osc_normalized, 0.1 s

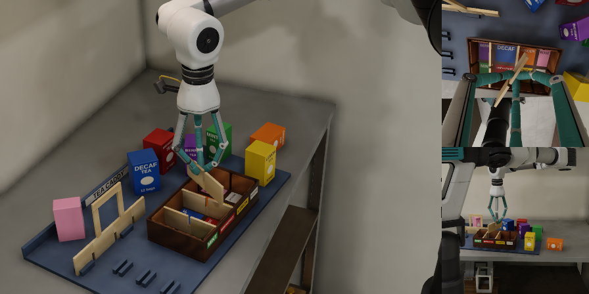R 399 -367 136, 0 1 -100, -86 -52 0, 0, tips 0 -8 199, 4 4 199, -4 4 199. Base. Camera 445 659 869, -7 -83 -55, -100 9 0

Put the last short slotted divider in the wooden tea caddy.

[-0.045, -0.071, -0.024, 0.006, 0.001, 0.133, 0.73, 0.000, 0.000, 0.000, 0.000, 0.000, 0.000, 0.000, 0.000, 0.000, 0.000, 0.000, 0.000]
